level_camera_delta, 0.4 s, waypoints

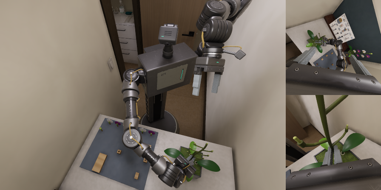R 247 904 188, 68 51 53, 65 -8 -75, 7. L 213 411 319, -10 77 -63, -81 -43 -39, 110. Base. Camera 1096, -5 80 60, 100 6 0

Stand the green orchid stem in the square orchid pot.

R500510500499499500494 L500499501501500500500 B500500500
